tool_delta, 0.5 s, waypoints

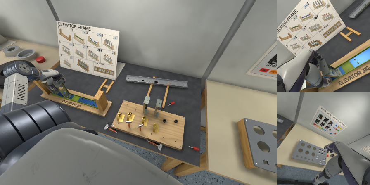R 580 143 -54, 0 100 0, 56 0 83, 96, tips 15 -12 123, 21 106 124, 4 106 125, -13 107 122, -28 104 102. L -486 561 498, -1 100 -1, -32 -1 -95, 39, tips 15 -10 124, 15 -84 126, 6 -43 74, -10 -39 64, -22 -40 58. Base. Camera 699, 0 79 62, 100 0 0

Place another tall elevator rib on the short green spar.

R500500500 L531499465500500500501t500500500i500499500m500500500r500499502l501501501 B500500500
